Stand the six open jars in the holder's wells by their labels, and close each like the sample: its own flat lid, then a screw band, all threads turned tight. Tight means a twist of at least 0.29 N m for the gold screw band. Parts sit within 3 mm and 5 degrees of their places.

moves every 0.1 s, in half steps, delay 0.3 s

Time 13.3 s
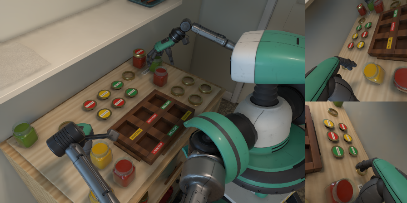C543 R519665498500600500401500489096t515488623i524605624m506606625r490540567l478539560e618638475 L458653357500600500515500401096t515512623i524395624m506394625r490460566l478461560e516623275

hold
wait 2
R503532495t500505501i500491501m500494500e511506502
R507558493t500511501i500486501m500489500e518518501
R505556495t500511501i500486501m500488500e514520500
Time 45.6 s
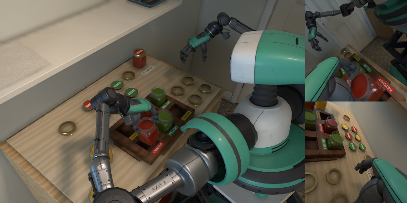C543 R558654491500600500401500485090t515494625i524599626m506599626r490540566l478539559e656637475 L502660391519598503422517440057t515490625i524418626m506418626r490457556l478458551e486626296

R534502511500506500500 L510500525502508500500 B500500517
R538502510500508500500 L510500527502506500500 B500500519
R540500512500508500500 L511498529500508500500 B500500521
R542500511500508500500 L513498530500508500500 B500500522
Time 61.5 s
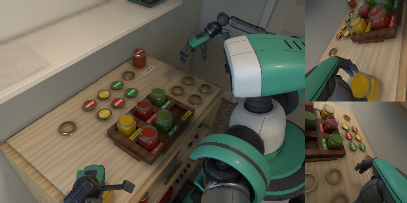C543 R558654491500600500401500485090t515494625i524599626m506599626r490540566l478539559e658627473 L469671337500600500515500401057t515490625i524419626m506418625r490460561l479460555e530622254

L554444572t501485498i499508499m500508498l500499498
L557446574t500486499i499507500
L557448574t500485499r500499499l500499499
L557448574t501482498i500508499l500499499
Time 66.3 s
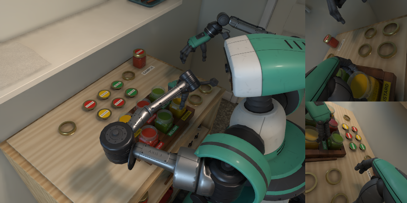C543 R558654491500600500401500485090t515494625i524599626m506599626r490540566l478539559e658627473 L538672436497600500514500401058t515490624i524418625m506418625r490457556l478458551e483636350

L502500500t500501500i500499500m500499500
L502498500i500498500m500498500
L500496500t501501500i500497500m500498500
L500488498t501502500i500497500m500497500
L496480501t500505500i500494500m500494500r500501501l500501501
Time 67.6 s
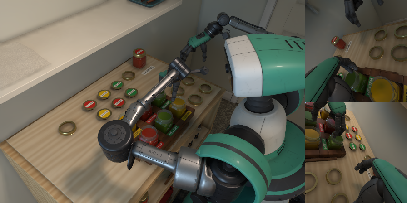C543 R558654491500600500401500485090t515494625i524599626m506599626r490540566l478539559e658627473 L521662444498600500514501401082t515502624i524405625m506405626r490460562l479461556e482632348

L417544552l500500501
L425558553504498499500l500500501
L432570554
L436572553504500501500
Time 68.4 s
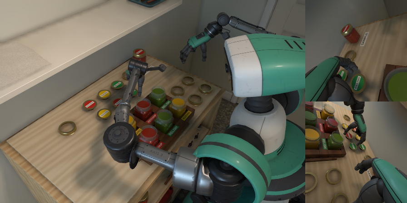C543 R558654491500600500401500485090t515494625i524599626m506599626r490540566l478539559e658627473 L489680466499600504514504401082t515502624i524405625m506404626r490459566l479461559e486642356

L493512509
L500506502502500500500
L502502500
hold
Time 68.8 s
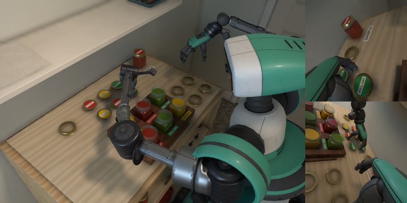C543 R558654491500600500401500485090t515494625i524599626m506599626r490540566l478539559e658627473 L483687471499600504515505401082t515502624i524405625m506404626r490459566l479461559e489644360

L500504500t500497500i500502500m500502500
L502516502t500491500i500508500m500508500e498498500
L502530502t500498500i500501500m500501500e500502502
L500528502t500498500i500501500m500501500r500500499l500500499
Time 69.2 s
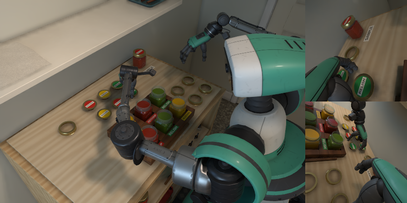C543 R558654491500600500401500485090t515494625i524599626m506599626r490540566l478539559e658627473 L483687471499600505515505401081t515501624i524405625m506405626r490459566l479461559e489645360

L500516502t500498500i500502500m500502500r500500501l500500501
L502510500t500495500m500505500
Li500504500l500500501
Lt500496500i500504500m500505500
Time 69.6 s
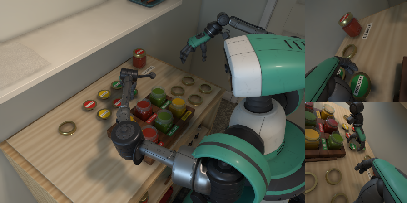C543 R558654491500600500401500485090t515494625i524599626m506599626r490540566l478539559e658627473 L483692472499600505515505401073t515497624i524409626m506408626r490459565l479461559e489646360

Lt500498500i500501500m500501500r500500499l500500499
Lt500498500i500501500m500501500r500500498l500499498
Lt500499500m500501500r500501500l501500500
Lt500499500i500501500r500500499l501500500
Lt500499500m500502500r500500499l500500499
hold
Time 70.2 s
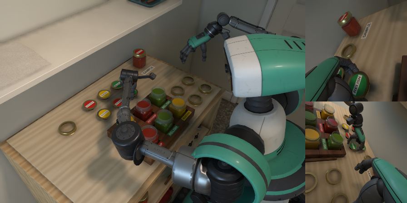C543 R558654491500600500401500485090t515494625i524599626m506599626r490540566l478539559e658627473 L483692472499600505515505401063t515491624i524414626m506414626r490460565l479461559e489646360

Lt500498500i500501500
L500500500r500500499
L500490498
L503476495i500502500m500502500
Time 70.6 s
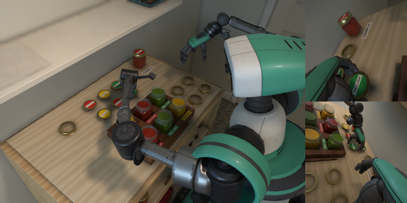C543 R558654491500600500401500485090t515494625i524599626m506599626r490540566l478539559e658627473 L483692472499600505515505401061t515491624i524414625m506415626r490460564l478461558e489646360

L514456484500504500500
L525438470500508500500
L535426454500508500500t500498500
L543422442500510500500
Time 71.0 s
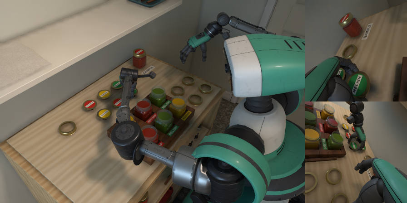C543 R558654491500600500401500485090t515494625i524599626m506599626r490540566l478539559e658627473 L485687470499600505514505401060t515490624i524415625m506416626r490460564l478461558e488644359

L548422435500510500500t500499500e473464448
L554428431500510498500
L556442422498512498500r500500501
L557458414498512498500
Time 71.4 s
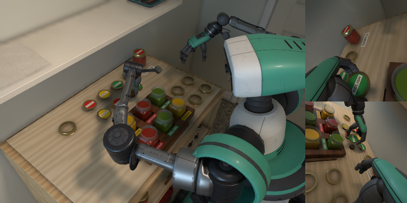C543 R558654491500600500401500485090t515494625i524599626m506599626r490540566l478539559e658627473 L493671459499600506507506400059t515490624i524415625m506417626r490460564l478461558e483638349

L558478408498510500500l501500501
L559494403498510500500i500501500e488494427
L559502401498512498500e492496424
L557506404498512498500e496498426
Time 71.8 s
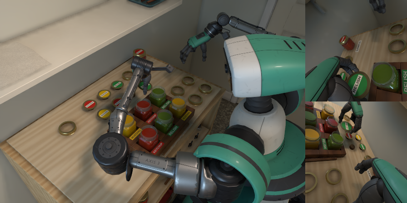C543 R558654491500600500401500485090t515494625i524599626m506599626r490540566l478539559e658628473 L503661444499600506500506400060t515490624i524415625m506417626r490460564l478461558e479636336

L553514412498510498500
L546518424498508498500
L534518446498506498500
L519512469
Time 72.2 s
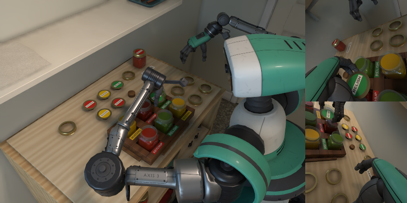C543 R558654491500600500401500485090t515494625i524599626m506599626r490540566l478539559e658627473 L515661424500600506493506400060t515490624i524415625m506417626r490460565l479461559e478636320

L508508487
L503506495500502500500
hold
hold
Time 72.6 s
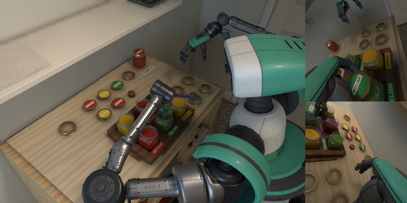C543 R558654491500600500401500485090t515494625i524599626m506599626r490540566l478539559e658627473 L521664414500600505489505401060t515490624i524415625m506417626r490460565l479461559e479637314

L500518498
L499532496
L499532496
L500524498
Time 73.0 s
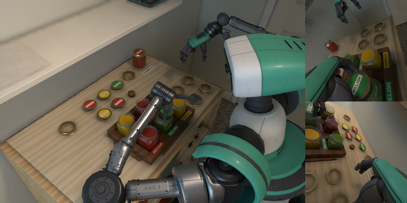C543 R558654491500600500401500485090t515494625i524599626m506599626r490540566l478539559e658627473 L522665414500600506489506401060t515490624i524415625m506417626r490460565l479461559e479638313

L500516500
L500514500
hold
Lt501498500
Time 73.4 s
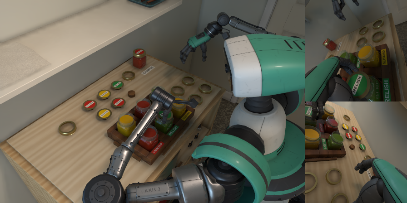C543 R558654491500600500401500485090t515494625i524599626m506599626r490540566l478539559e658627473 L521670413500600506489506401060t515491624i524415625m506415626r490460565l479461559e479640312

Lr500500499l500500499
hold
hold
Lt500499500m500501500l500500501
L500500500t500501500i500499500m500499500r500500501
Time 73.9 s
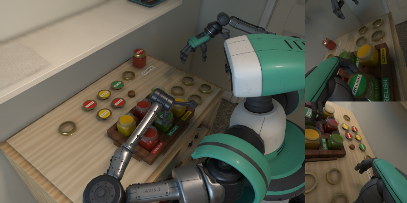C543 R558654491500600500401500485090t515494625i524599626m506599626r490540566l478539559e658627473 L521671413500600506489506401061t515491624i524415625m506415626r490460564l479461558e479640312

L500498500t500502500i500498500m500498500
L500496500t500503500i500497500m500498500
L500490498t500503500i500497500m500497500
L498480500t500507500i500493500m500493500
L483468507t500509500i500492500m500492500r500500501
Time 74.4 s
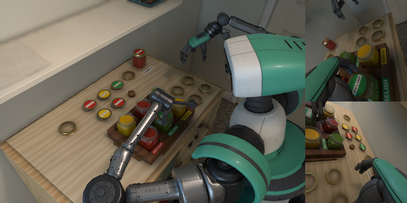C543 R558654491500600500401500485090t515494625i524599626m506599626r490540566l478539559e658627473 L521670413500600506489506401064t515492624i524413625m506413626r490460565l479461559e479640312

L464462516t500507500i500494500l500500501
L438472532e496482513
L421488547e496490523
L412502557e497498533
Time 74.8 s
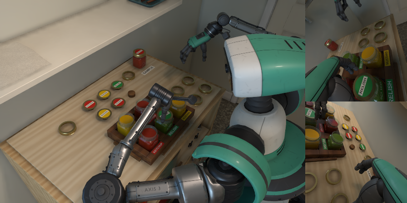C543 R558654491500600500401500485090t515494625i524599626m506599626r490540566l478539559e658627473 L518664415500600506489506401080t515501624i524405626m506406626r490460565l479461559e479638313

L410510559
L412520559
L416532556
L422548557
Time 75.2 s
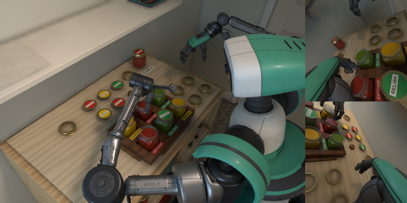C543 R558654491500600500401500485090t515494625i524599626m506599626r490540566l478539559e658627473 L498663428501600505488505401082t515502624i524405626m506405626r490460566l478461560e478637319

L429560560
L437568559e507518554
L441568558e509516555
L446562553
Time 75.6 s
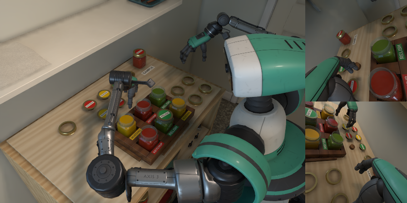C543 R558654491500600500401500485090t515494625i524599626m506599626r490540566l478539559e658627473 L481673440501600505488505401082t515502624i524405626m506405626r490460566l478461560e479641330

L454554544
L469540531
L483526519
L493512507
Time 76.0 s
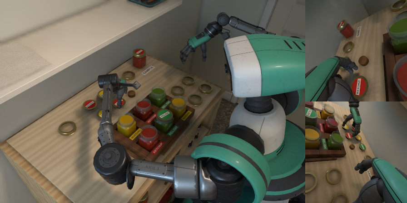C543 R558654491500600500401500485090t515494625i524599626m506599626r490540566l478539559e658628473 L471685450501600505489505401082t515502624i524405626m506405626r490460566l478461560e481645341

L498506502500500500500
hold
hold
L500516500t500497500i500502500m500502500
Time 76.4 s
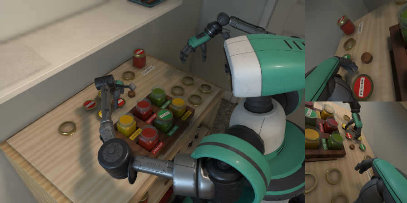C543 R558654491500600500401500485090t515494625i524599626m506599626r490540566l478539559e658627473 L469687452500600505489505401082t515502624i524405626m506405626r490460566l478461560e482646344

L500530500t500491500i500508500m500508500
L500530500t500498500i499500500m500500499
L500520500t500498500i500501500m500501499r500500499l500500499
Lt500498500i500501500m500502500r500500501l501500500
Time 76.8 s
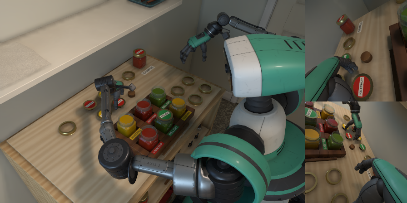C543 R558654491500600500401500485090t515494625i524599626m506599626r490540566l478539559e658628473 L469690452501600505489505401076t515499624i524407626m506407626r490460566l478461560e483648344

Lt500495500m500505500
Li500504500m500505500r500500501
Lt500496500i500504500m500505500
Li500504500
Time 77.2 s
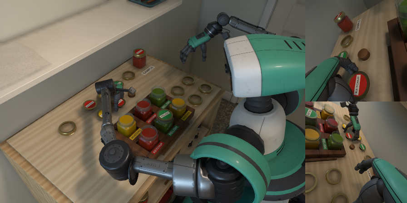C543 R558654491500600500401500485090t515494625i524599626m506599626r490540566l478539559e658628473 L469692452501600505489505401070t515495624i524410626m506411625r490460566l479461559e483649345

Lt499500500i500499500m501500500
Lt500498500i500500499m500501500r500500499l500500499
Lr500500498
Li500501500l500500498
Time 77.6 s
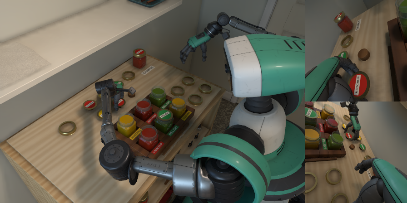C543 R558654491500600500401500485090t515494625i524599626m506599626r490540566l478539559e658628473 L469692452500600505489505401063t515492624i524414626m506415625r490460566l479461560e483649345

Lt500498500i500501501m500502500r500500498
hold
L500492500t500498500i500501500
L502480498
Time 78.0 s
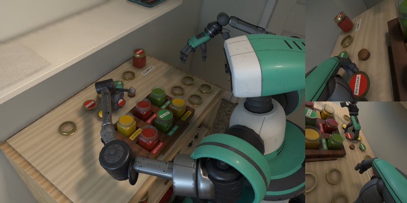C543 R558654491500600500401500485090t515494625i524599626m506599626r490540566l478539559e658628473 L469692452500600505489505401062t515491624i524413625m506415625r490460564l479461558e483649344

L511462492
L523450482
L536436470e484468464
L546430460e485464456
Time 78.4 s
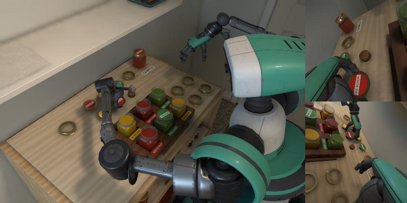C543 R558654491500600500401500485090t515494625i524599626m506599626r490540566l478539559e658628473 L470688452500600505489505401061t515491624i524414625m506415625r490460564l479461558e482647344

L555430455e486468454
L559434452e489472455
L565446449e491476455
L569456448
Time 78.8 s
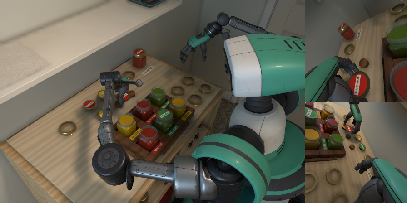C543 R558654491500600500401500485090t515494625i524599626m506599626r490540566l478539559e658627473 L481672443500600506489506401061t515491624i524414625m506415625r490460564l479461558e479641335

L567474453
L561492462
L544502475
L526504484
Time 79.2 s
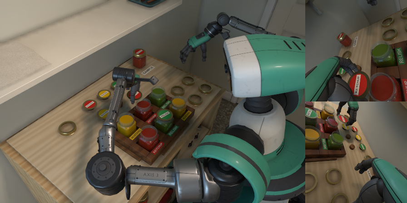C543 R558654491500600500401500485090t515494625i524599626m506599626r490540566l478539559e658628473 L493664434500600506489506401061t515491624i524414625m506415625r490460564l479461558e478638326

L513504492
hold
hold
hold
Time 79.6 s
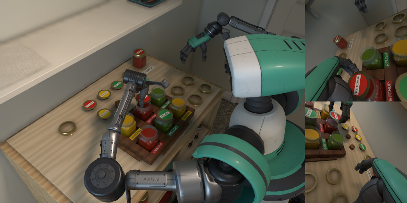C543 R558654491500600500401500485090t515494625i524599626m506599626r490540566l478539559e658628473 L499664429500600505489505401061t515491624i524414625m506415625r490460564l479461558e478638323

L498520502t499498500
L498536502
L498536502
L500524500t500498500
L500516500
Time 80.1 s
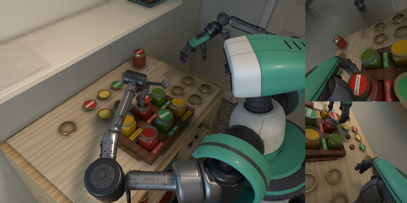C543 R558654491500600500401500485090t515494625i524599626m506599626r490540566l478539559e658628473 L499667430501600505489505401061t515491624i524414625m506415625r490460564l479461558e478640323

L500512500t501497500
hold
hold
hold
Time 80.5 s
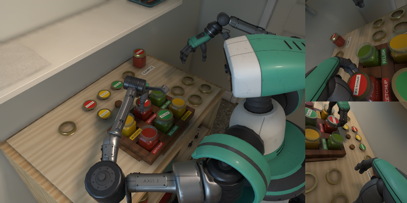C543 R558654491500600500401500485090t515494625i524599626m506599626r490540566l478539559e658628473 L499671430501600505489505401061t515491624i524414625m506416625r490460564l479461558e478641322

Lt500499500
L500500500t500501500m500501500
Li500499500m500499500
L500498500t500502500i500498500m500498500
L500488500t500502500i500497500m500497500
L498480500t500503500i500496500m500496500
L481478505t500508500i500492500m500491500r500500501l500500501e499482504
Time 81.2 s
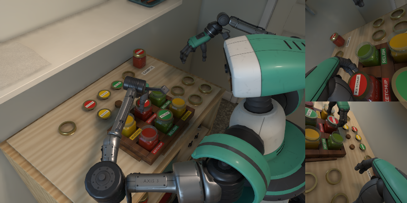C543 R558654491500600500401500485090t515494625i524599626m506599626r490540566l478539559e658628473 L499671430501600505488505401064t515493624i524413625m506414625r490460564l479461558e478641322

L461484508t500508500
L435504515r500500502l500500502
L418528519i500499500
L407546515
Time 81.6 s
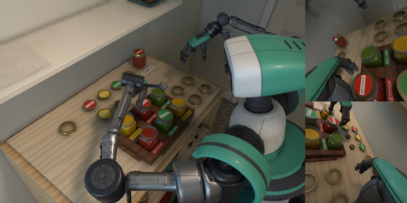C543 R558654491500600500401500485090t515494625i524599626m506599626r490540566l478539559e658627473 L493666431501600505488505401080t515500624i524405625m506406625r490460565l479461558e478638323

L406554507
L407556501
L411556498e503514508
L418552497e504510510
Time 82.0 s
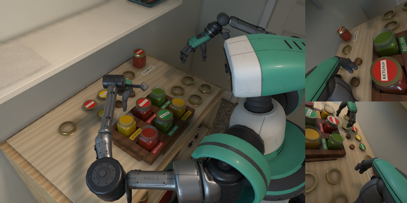C543 R558654491500600500401500485090t515494625i524599626m506599626r490540566l478539559e658627473 L476674434501600505488505401082t515502624i524405625m506405625r490460566l479461560e479642325

L430546495
L453532496
L471520497
L486510498
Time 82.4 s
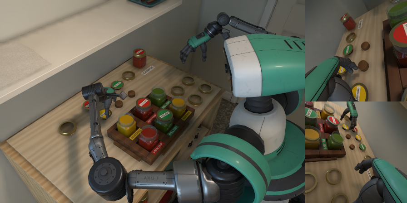C543 R558654491500600500401500485090t515494625i524599626m506599626r490540566l478539559e658627473 L459685434501600505488505401082t515502624i524405625m506405625r490460566l479461560e479646328

L496504501
hold
hold
hold
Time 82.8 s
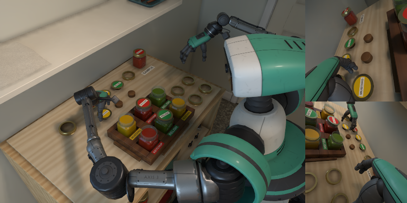C543 R558654491500600500401500485090t515494625i524599626m506599626r490540566l478539559e658627473 L455687433501600505489505401082t515502624i524405625m506405625r490460566l479461560e480647329

hold
L500516498t500494500i500505500m500505500
L502530498t500489500i500511500m500511500
L502530498t500497500i500501500m500501500l500500499
L500518500t500499500i500501500m500501500l501500500
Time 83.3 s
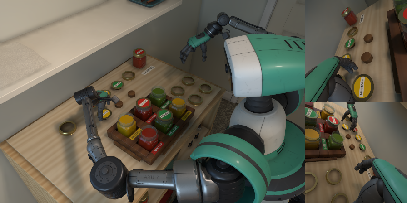C543 R558654491500600500401500485090t515494625i524599626m506599626r490540566l478539559e658627473 L455688433500600505489505401080t515501624i524406625m506406625r490460566l479461560e480647329

L500508500t500497500i500503500m500503500l501500500
Lt500497500i500502500m500503500l501500500
Lr500500499l500500499
L500502500t500498500i500503500m500502500r499500500l499500500
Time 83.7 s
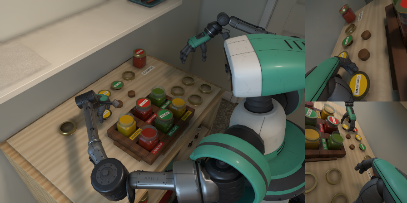C543 R558654491500600500401500485090t515494625i524599626m506599626r490540566l478539559e658627473 L455692433501600505489505401067t515494624i524412626m506412625r490460566l479461559e480649329

Li500501500m500501500
Lm500502500r500500501l500500501
Li499500500
Lt500498500i500501500r500500499l501500499
Lr500500498
Ll500500498
L500500500m500502500
